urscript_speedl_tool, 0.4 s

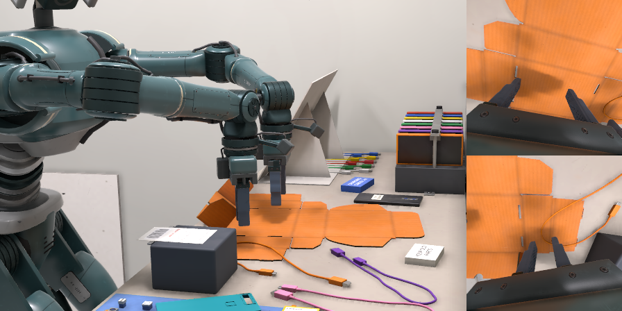R 6 375 1333, 0 100 -2, 9 -2 -100, 30. L 84 378 1513, 1 100 -1, -16 -1 -99, 90. Base. Camera 432, -1 19 98, 100 3 0

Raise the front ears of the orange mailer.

speedl(in_tool([-0.001, -0.006, 0.026, 0.00, 0.01, 0.00]), a=5) # right
rq_move(192) # right
speedl(in_tool([0.000, 0.000, 0.025, 0.00, 0.00, 0.00]), a=5) # left
rq_move(45) # left
set_base([0.000, 0.000, 0.000])
